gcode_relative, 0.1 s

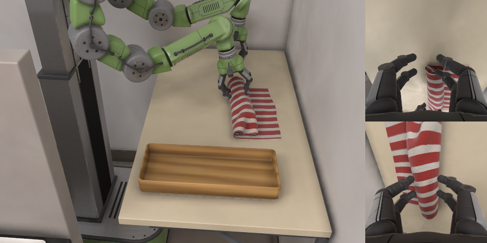R 505 12 893, 28 2 -96, -96 -6 -28, 47, tips 19 -32 147, 18 31 147, -18 31 147, -18 -31 146. L 476 232 908, -9 0 -100, 100 2 -9, 40, tips 18 28 146, 18 -28 147, -18 -28 147, -18 28 146. Base. Camera 462 -1196 1655, -11 79 -60, 99 12 -1

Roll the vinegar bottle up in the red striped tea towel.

T1 G91 G1 X-10.1 Y-0.8 Z1.1 A0.1 B-0.4 C0.0 S49.8
T2 G91 G1 X-0.4 Y-0.2 Z0.3 A0.0 B0.0 C0.0 S40.4
